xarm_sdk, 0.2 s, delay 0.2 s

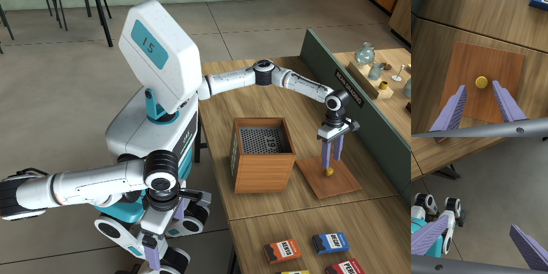R 249 -362 282, 0 0 -100, 0 -100 0, 128. L 639 254 79, 22 -15 -97, -56 -83 0, 55. Base. Camera 447 -718 1029, -22 68 -70, 94 34 4
right.set_servo_cartesian([248.9, -362.3, 281.7, -180.0, 0.0, 0.1])
right.set_gripper_position(850)
left.set_servo_cartesian([639.0, 253.8, 78.7, -179.9, -15.2, -34.0])
left.set_gripper_position(363)
base.move(0.0, 0.0, 0.0)

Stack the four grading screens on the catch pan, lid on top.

right.set_servo_cartesian([249.2, -362.4, 281.5, -180.0, 0.0, 0.1])
left.set_servo_cartesian([645.4, 244.0, 42.6, -179.9, -14.9, -34.6])
